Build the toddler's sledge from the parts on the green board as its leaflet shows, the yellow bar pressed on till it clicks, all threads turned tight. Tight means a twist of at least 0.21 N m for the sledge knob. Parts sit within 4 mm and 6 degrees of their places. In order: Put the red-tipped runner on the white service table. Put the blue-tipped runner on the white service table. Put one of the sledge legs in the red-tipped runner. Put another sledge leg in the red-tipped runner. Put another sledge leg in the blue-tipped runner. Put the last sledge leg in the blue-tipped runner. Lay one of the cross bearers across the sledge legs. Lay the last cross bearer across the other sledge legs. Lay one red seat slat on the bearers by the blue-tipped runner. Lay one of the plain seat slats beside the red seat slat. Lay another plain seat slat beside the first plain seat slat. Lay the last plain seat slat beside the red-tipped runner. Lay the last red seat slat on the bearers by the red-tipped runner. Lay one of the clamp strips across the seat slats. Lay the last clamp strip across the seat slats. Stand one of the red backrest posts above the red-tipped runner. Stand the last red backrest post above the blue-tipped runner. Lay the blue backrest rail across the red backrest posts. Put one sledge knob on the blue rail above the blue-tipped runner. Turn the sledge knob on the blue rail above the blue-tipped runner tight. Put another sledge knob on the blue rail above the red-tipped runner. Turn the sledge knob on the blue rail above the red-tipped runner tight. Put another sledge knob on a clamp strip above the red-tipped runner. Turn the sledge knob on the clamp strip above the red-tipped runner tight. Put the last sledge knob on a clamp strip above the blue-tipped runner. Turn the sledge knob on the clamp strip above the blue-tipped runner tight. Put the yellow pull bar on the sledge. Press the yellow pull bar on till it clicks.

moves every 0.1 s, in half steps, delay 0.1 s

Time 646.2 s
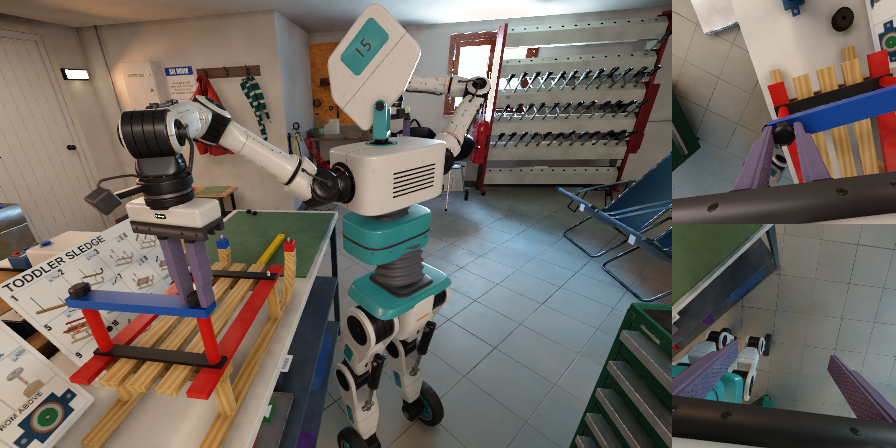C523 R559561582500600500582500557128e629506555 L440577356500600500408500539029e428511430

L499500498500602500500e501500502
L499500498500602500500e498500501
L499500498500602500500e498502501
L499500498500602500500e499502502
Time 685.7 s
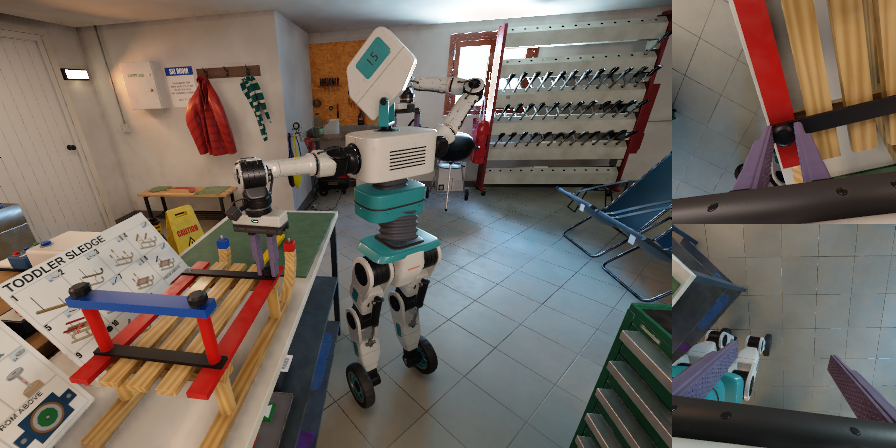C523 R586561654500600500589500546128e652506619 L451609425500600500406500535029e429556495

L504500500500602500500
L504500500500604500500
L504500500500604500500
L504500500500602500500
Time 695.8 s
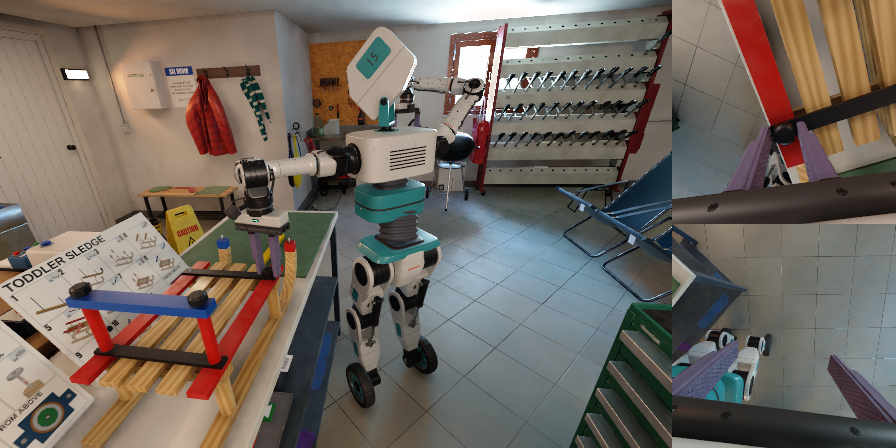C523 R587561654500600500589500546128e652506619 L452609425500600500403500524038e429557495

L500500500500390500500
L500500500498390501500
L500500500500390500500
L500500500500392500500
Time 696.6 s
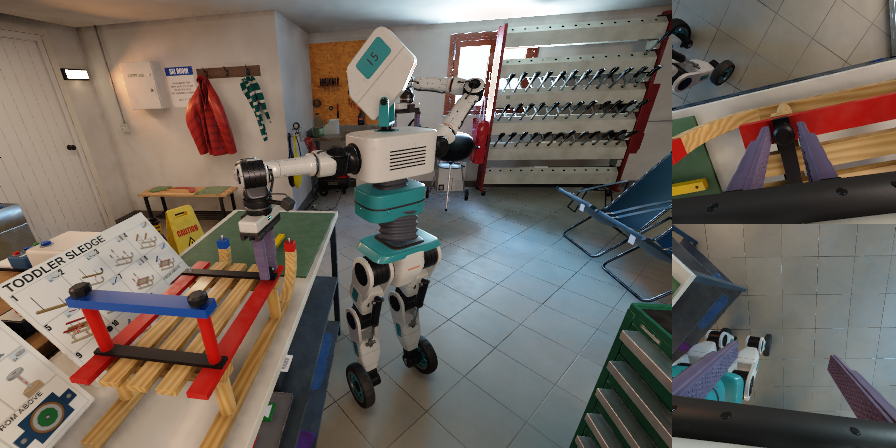C523 R587561654500600500589500546128e652506619 L452609425500600500488500401038e429557495

L500500500498390501500
L500500500500392500500
L500500500500392500500
L500500500500390500500
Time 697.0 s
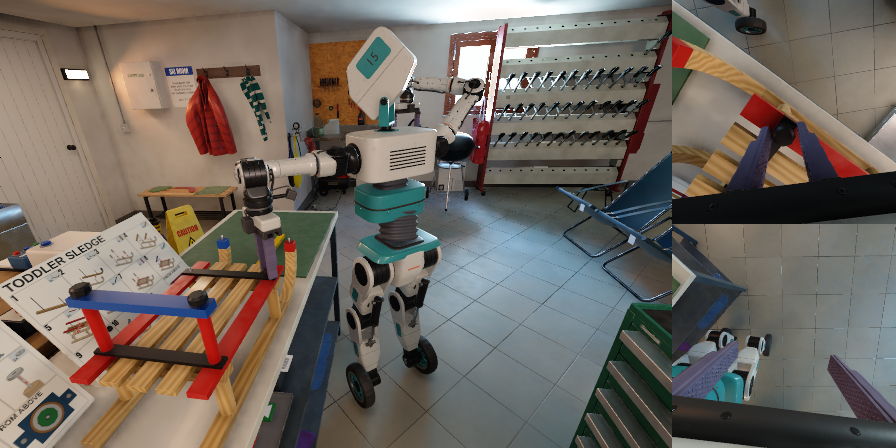C523 R587561654500600500589500546128e652506619 L452609425500600500566500425038e429557495

L498500501500390500500
L500500500500416500484
L500500500500460500500
hold
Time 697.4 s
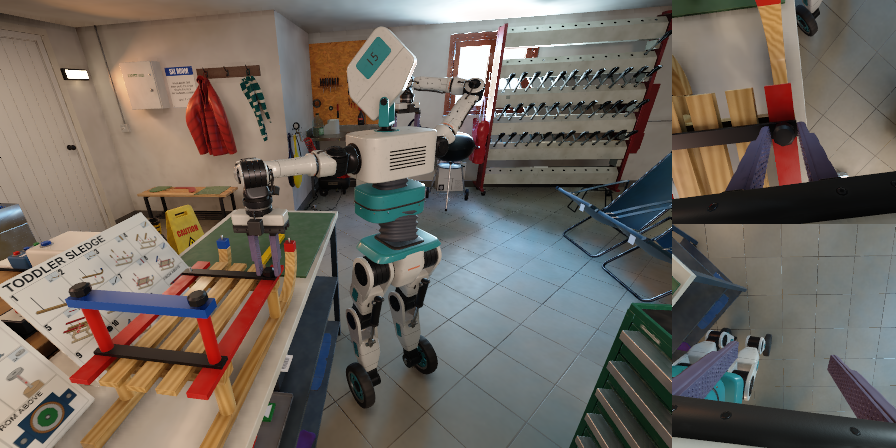C523 R587561654500600500589500546128e652506619 L452609425500600500600500492038e429557495

hold
hold
hold
L500500500500500500492
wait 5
L498500501
hold
hold
L498500501500544500500
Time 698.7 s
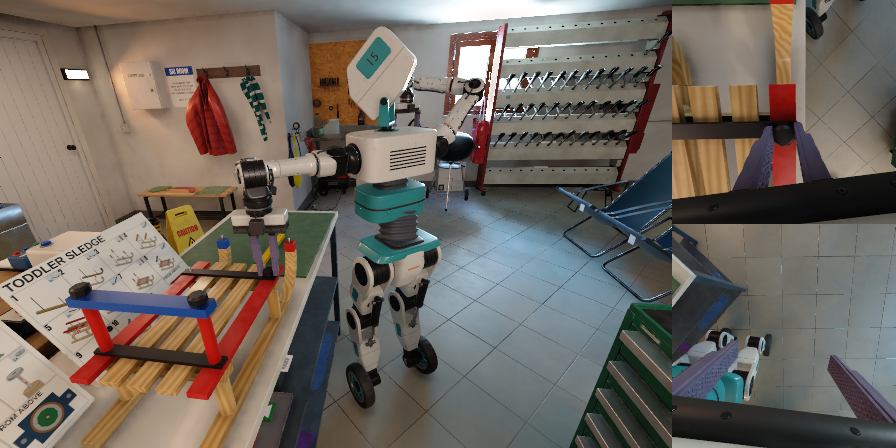C523 R587561654500600500589500546128e652506619 L451609425500600500600500497029e429557495

L498500501500588500500
L498500501500602500500
L498500501500602500500
L498500501500602500500
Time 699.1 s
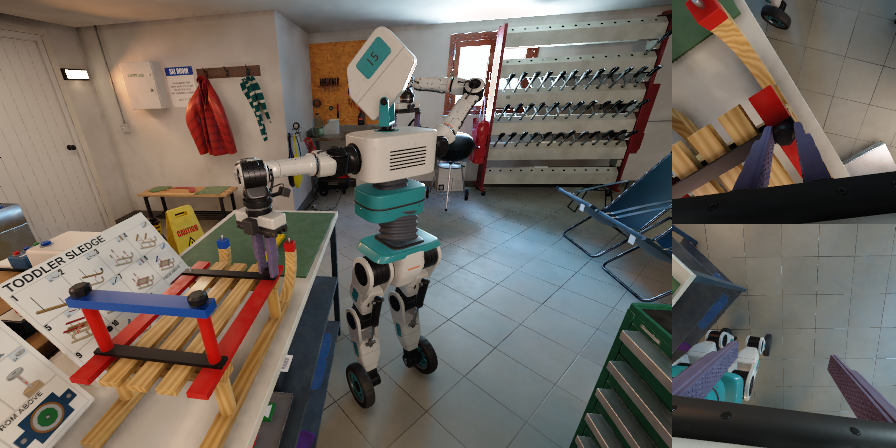C523 R587561654500600500589500546128e652506619 L452609425500600500579500438029e429557495

L498500501500602500500
L498500501500602500500
L498500501500602500500
L498500501500600500500
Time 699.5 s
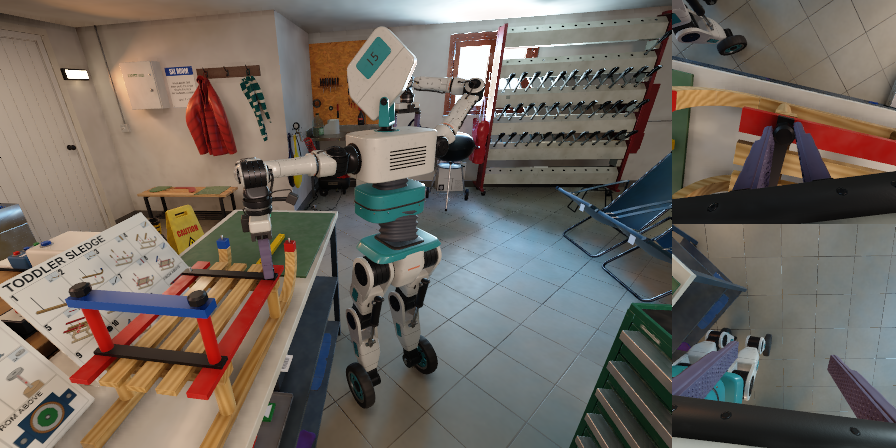C523 R587561654500600500589500546128e652506619 L452609425500600500512500401029e429557495

L498500501500600500500
L498500501500602500500
L498500501500602500500
L498500501500602500500
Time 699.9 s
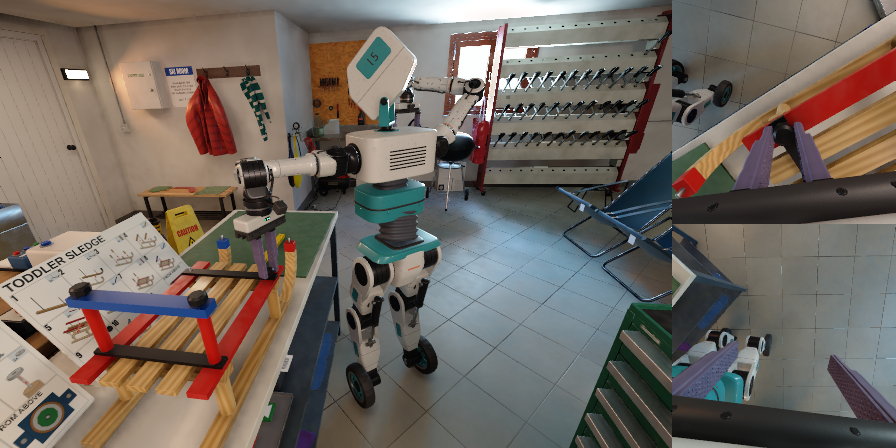C523 R587561654500600500589500546128e652506619 L452609425500600500439500421029e429557495

L498500501500602500500
L498500501500602500500
L498500501500602500500
L498500501500602500500
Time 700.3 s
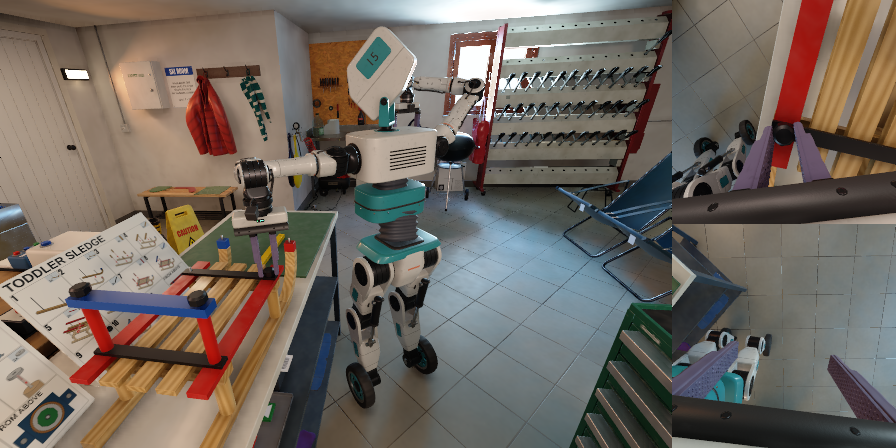C523 R587561654500600500589500546128e652506619 L451609425500600500401500487029e429557495

L498500501500602500500
L498500501500602500500
L498500501500602500500
L498500501500602500500
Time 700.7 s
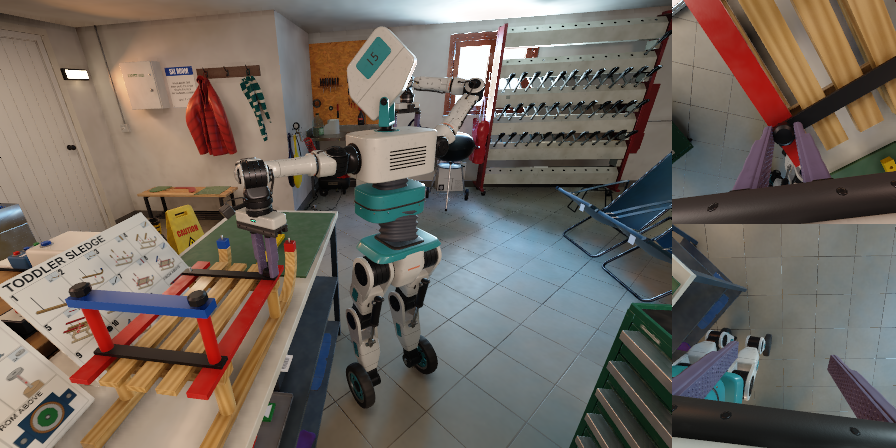C523 R587561654500600500589500546128e652506619 L451609425500600500421500561029e429557495

L498500501500602500500
L498500501500602500500
L498500501500602500500
L498500501500602500500
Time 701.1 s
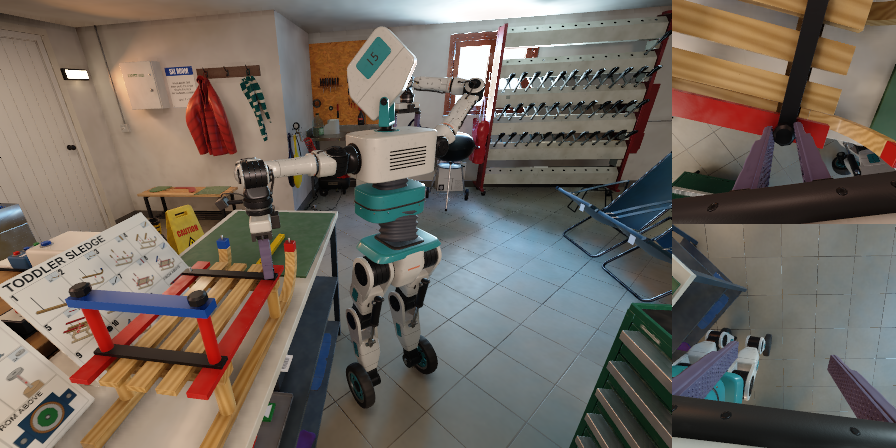C523 R587561654500600500589500546128e652506619 L451609425500600500488500599029e429557495

L498500501500602500500
L498500501500602500500
L498500501500594500500
L498500501500558500500
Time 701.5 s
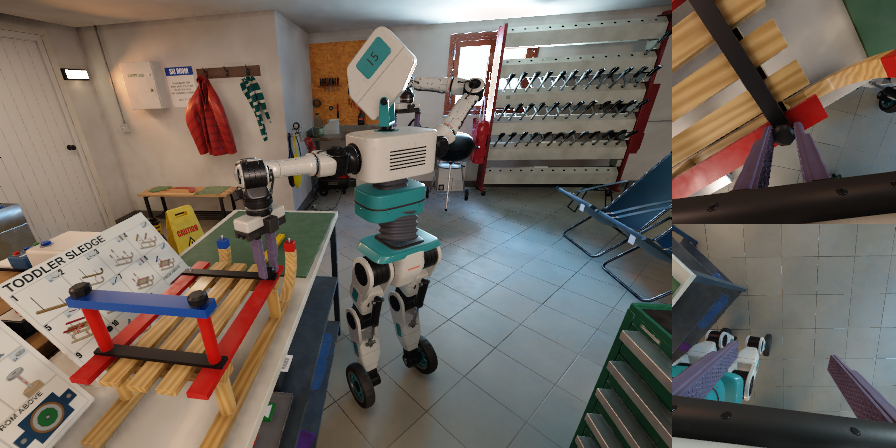C523 R587561654500600500589500546128e652506619 L451609425500600500561500579029e429557495

L498500501500520500500
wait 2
L498500501500498500510
L498500501500498500509
hold
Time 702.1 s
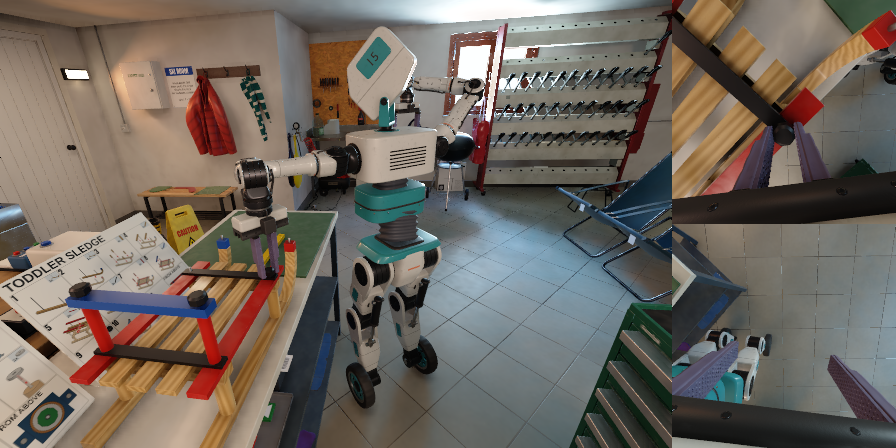C523 R587561654500600500589500546128e652506619 L451609425500600500573500568029e429557495

hold
hold
hold
L502500499500474500500
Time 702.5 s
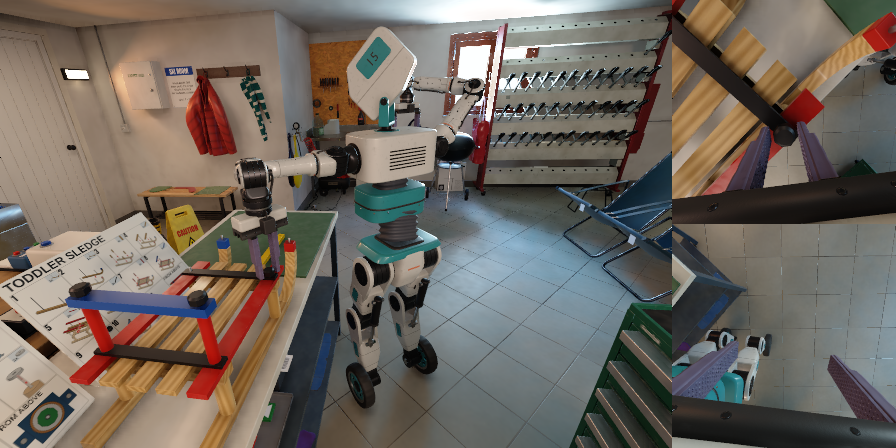C523 R587561654500600500589500546128e652506619 L451609425500600500573500568038e429557495

L502500499500430500500
L500500500500400500500
L500500500500392500500
L500500500500392500500
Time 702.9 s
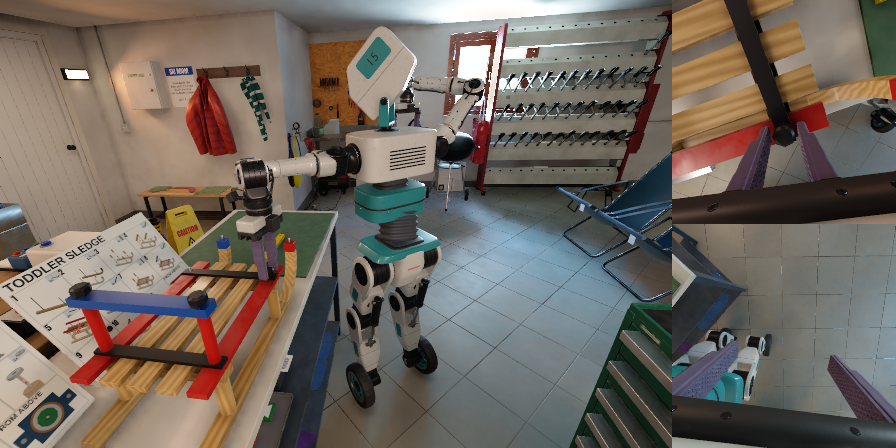C523 R587561654500600500589500546128e652506619 L451609425500600500525500597038e429557495

L500500500500390500500
L500500500500390500500
L500500500500390500500
L500500500500390500500
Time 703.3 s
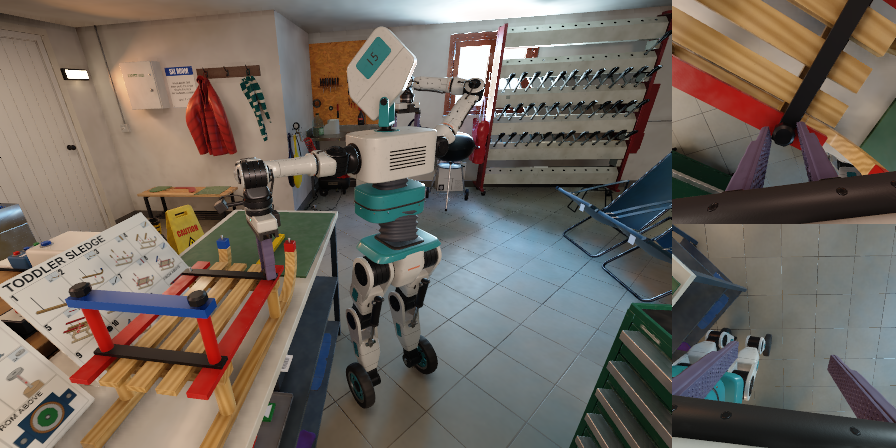C523 R587561654500600500589500546128e652506619 L451609425500600500444500583038e429557495

L500500500500392500500
L500500500500392500500
L498500501500390500500
L498500501501390502500
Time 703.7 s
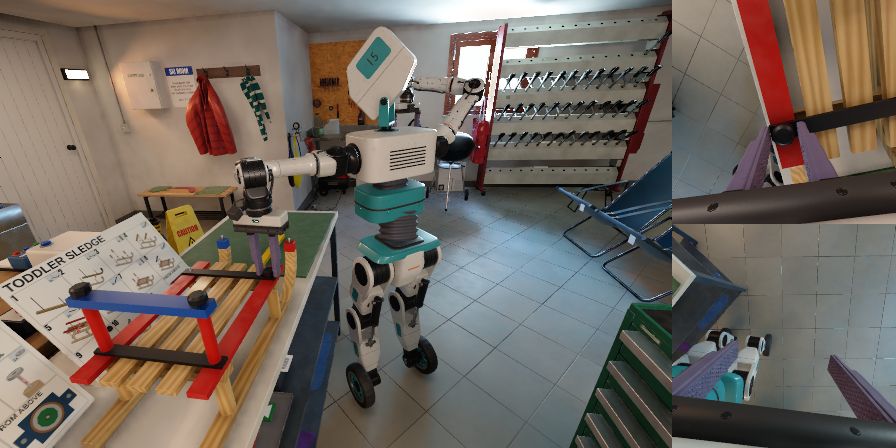C523 R587561654500600500589500546128e652506619 L451609425500600500400500503038e429557496

L500500500501390502500
L502500499500390500500
L500500500500392500500
L498500501500392500500
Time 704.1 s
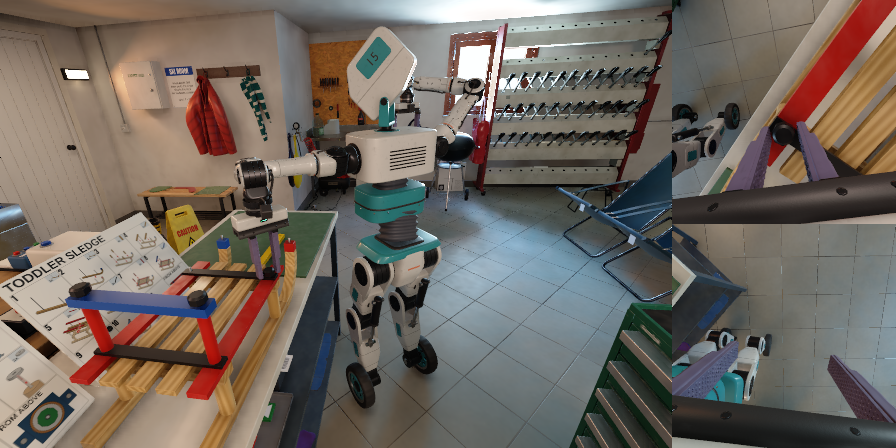C523 R587561654500600500589500546128e652506619 L451609425500600500424500435038e429557495

L500500500500390500500
L500500500500390500500
L500500500500390500500
L500500500500390500500
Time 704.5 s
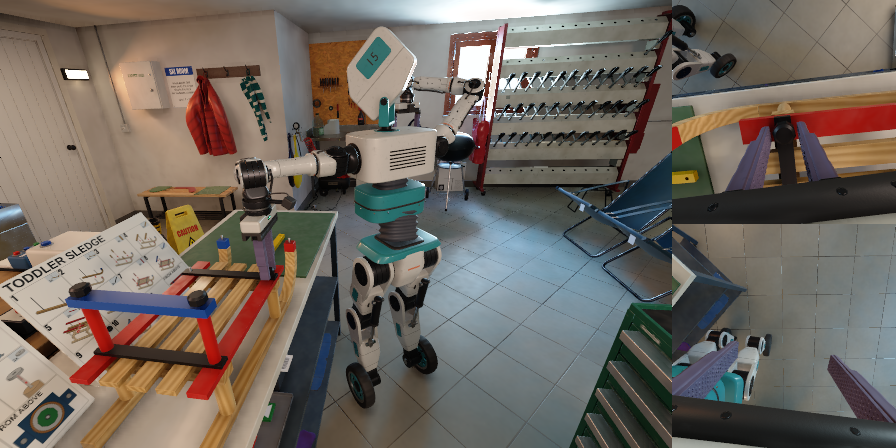C523 R587561654500600500589500546128e652506619 L451609425500600500498500400038e429557495

L500500500500390500500
L500500500498392501500
L500500500498392501500
L500500500500390500500
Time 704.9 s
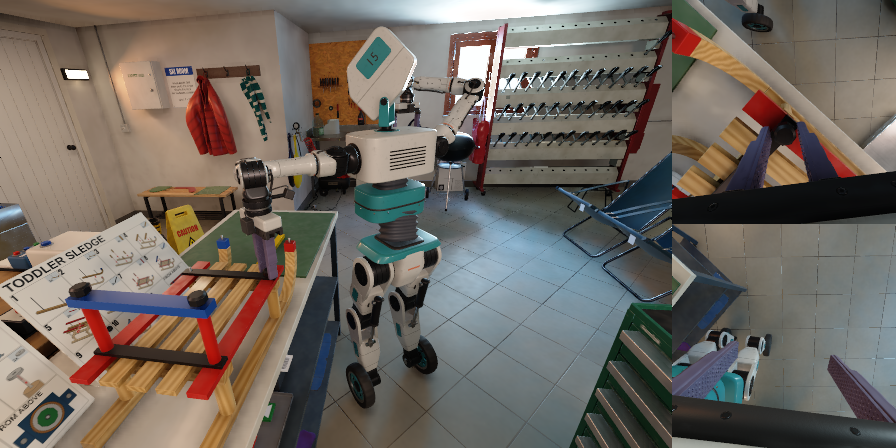C523 R587561654500600500589500546128e652506619 L451609425500600500574500432038e429557495

L500500500500390500500
L500500500500416500484
L500500500500460500500
hold
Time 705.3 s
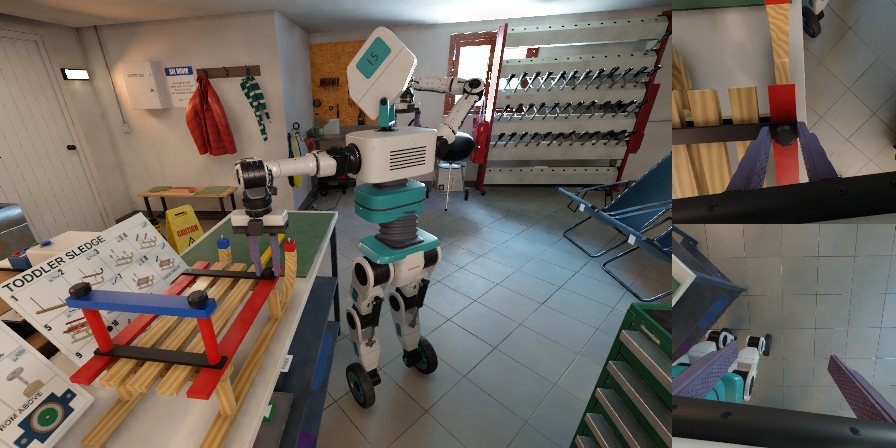C523 R587561654500600500589500546128e652506619 L451609425500600500600500495038e429557495

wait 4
L497500499500500500492
hold
hold
L497500499501544502500
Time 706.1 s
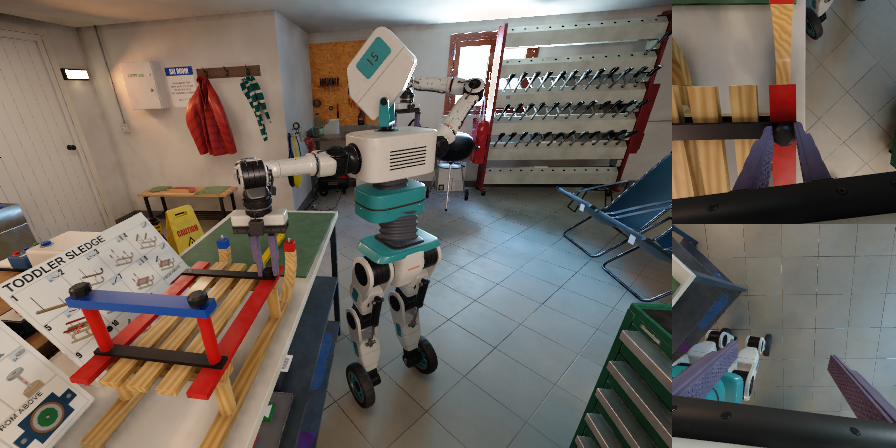C523 R587561654500600500589500546128e652506619 L451609425501600500600499497029e429557495

L497500499501588502500
L497500499500602500500
L496500500501604502500
L496500500501604502500
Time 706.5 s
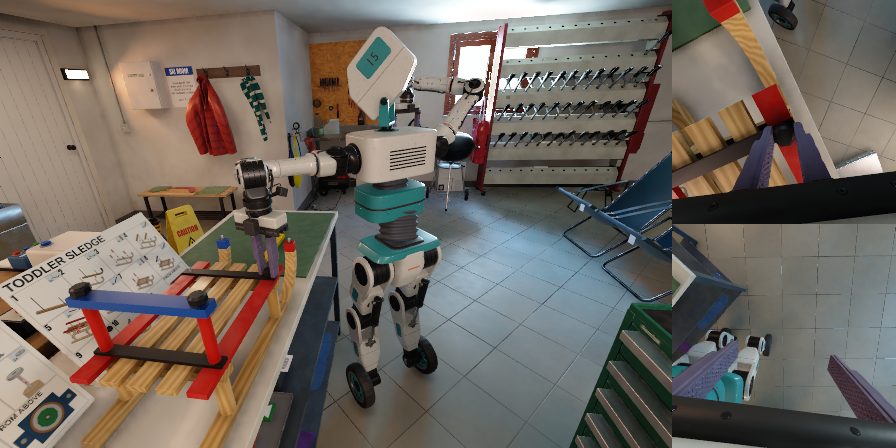C523 R587561654500600500589500546128e652506619 L451609425501600500585499447029e429557495

L496500500500604500500
L496500500501604502500
L496500500501604502500
L496500502500604500500
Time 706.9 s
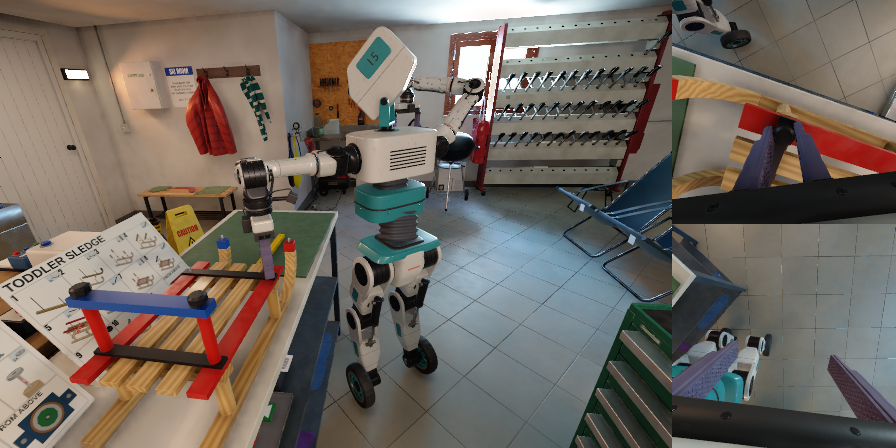C523 R587561654500600500589500546128e652506619 L451609425500600500523500403029e429557495

L496500502500604500500
L496500502502604499500
L496500502500604500500
L496500502500602500500
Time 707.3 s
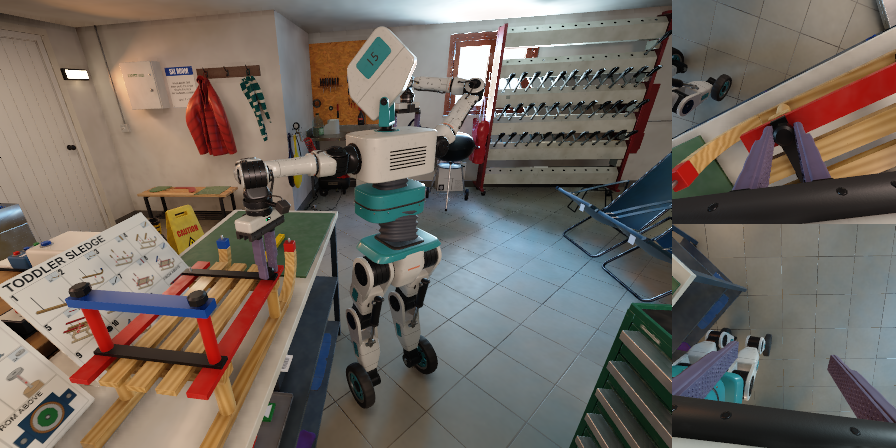C523 R587561654500600500589500546128e652506619 L451609425500600500447500415029e429557495

L496500502502602499500
L496500502500604500500
L496500502500604500500
L497500503500604500500
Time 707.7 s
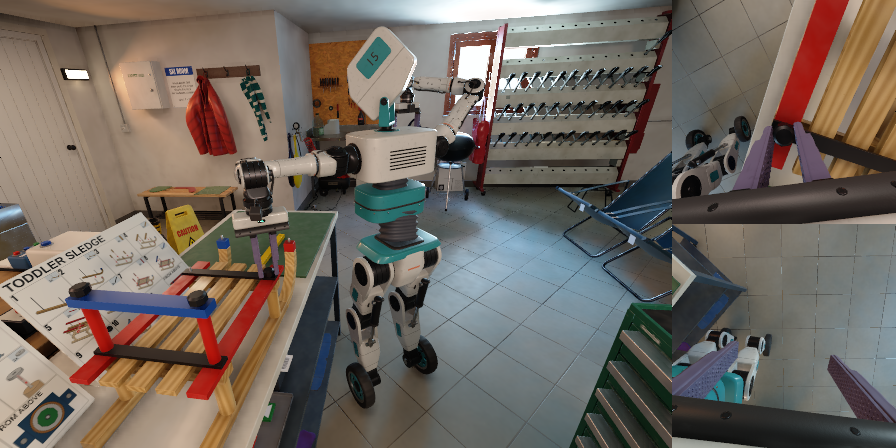C523 R587561654500600500589500546128e652506619 L451609425500600500403500477029e429557495

L499500503500604500500
L499500503500604500500
L499500503500604500500
L499500503499604498500
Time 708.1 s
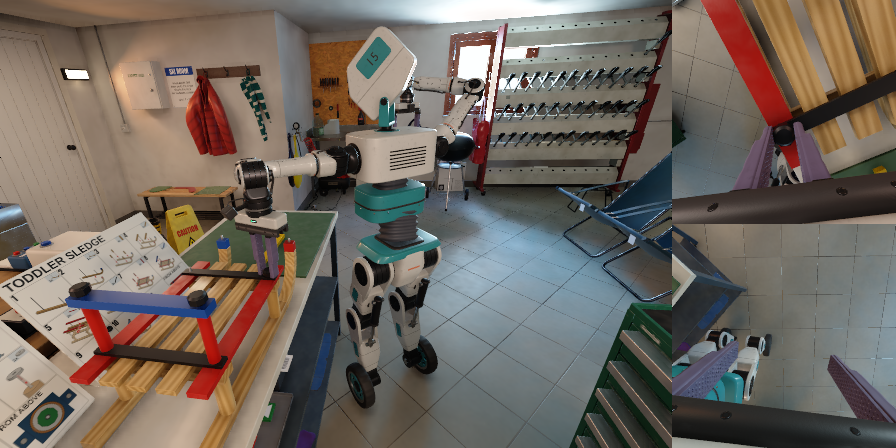C523 R587561654500600500589500546128e652506619 L451609425500600500415500553029e429557495

L498500501500600500500
L498500501500588500500
L498500501500574500500
L498500501500568500500
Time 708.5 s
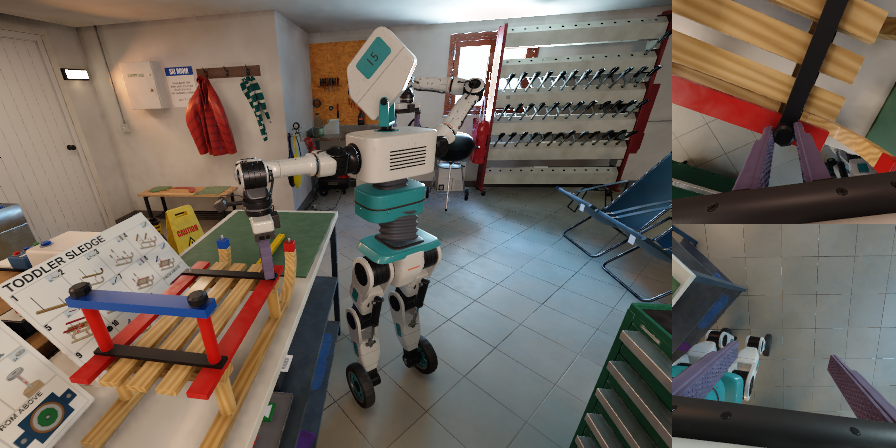C523 R587561654500600500589500546128e652506619 L451609425500600500473500596029e429557495

L498500501500568500500
L498500501500568500500
L498500501500568500500
L498500501500568500500
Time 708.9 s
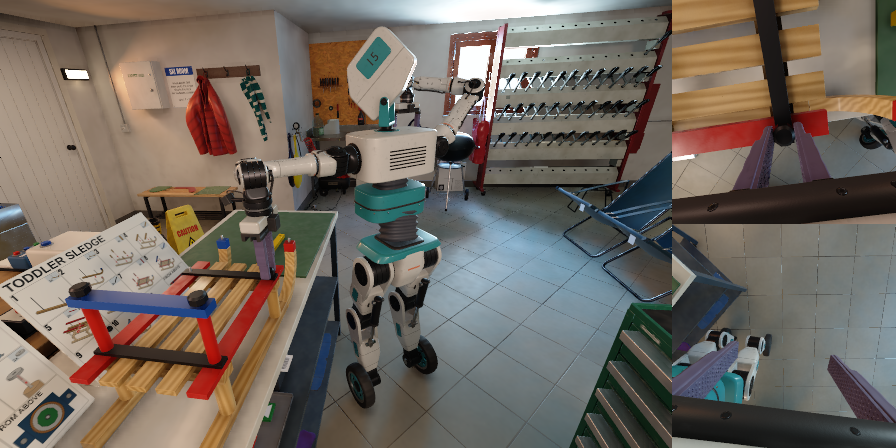C523 R587561654500600500589500546128e652506619 L451609425500600500523500597029e429557495

L498500501500564500500
L498500501500542500500
L500500500500520500500
L500500500500496500500
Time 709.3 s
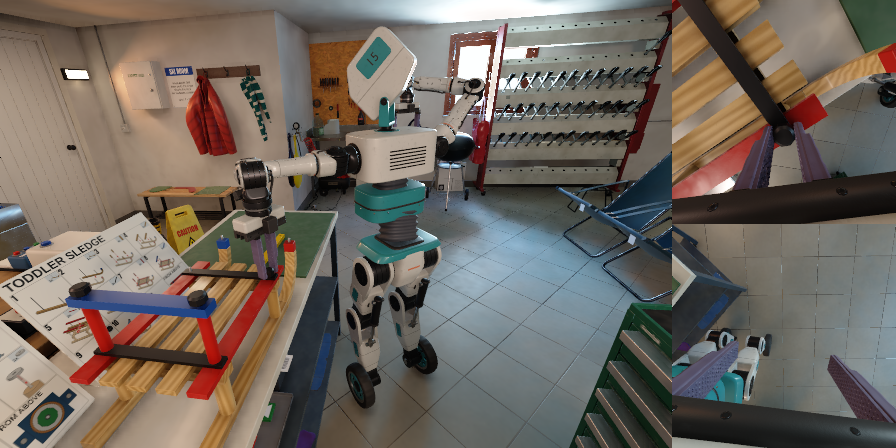C523 R587561654500600500589500546128e652506619 L451609425500600500559500581029e429557495

hold
hold
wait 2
L500500500500496500511
hold
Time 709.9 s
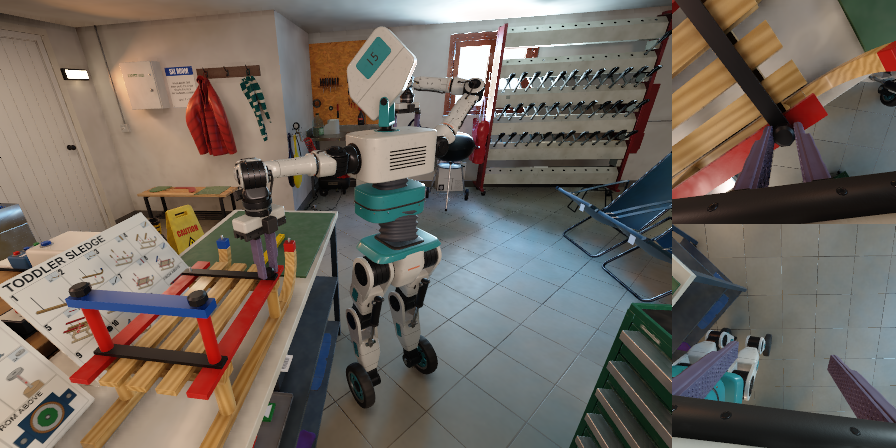C523 R587561654500600500589500546128e652506619 L451609425500600500558500581029e429557495

hold
hold
L500490500
L500464500
